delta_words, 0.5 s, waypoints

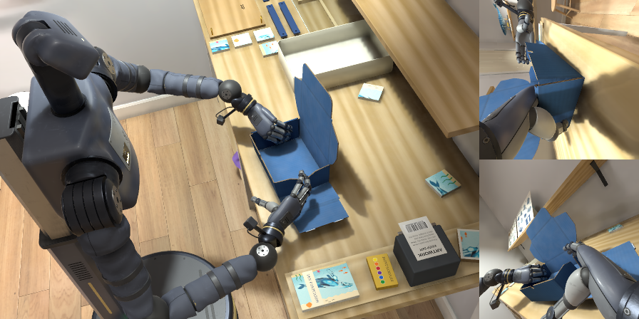R -44 1149 900, -22 16 96, 92 -29 26, 96, tips 15 -29 113, 21 122 114, 4 122 115, -12 123 111, -28 118 92. L -17 1221 1154, 72 68 15, -22 2 98, 13, tips 16 -30 123, 21 -60 124, 2 -57 125, -13 -56 121, -27 -58 108. Base. Camera 2030, -10 75 66, 99 13 0

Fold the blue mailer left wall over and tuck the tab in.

R away 1 tipaway 0t500500500i500499501m500500500r500500499l500501499 L left 1 down 24 away 1 tipaway 0 close 13t500485496i499505498m503504498r500500500l500502501 B500500500
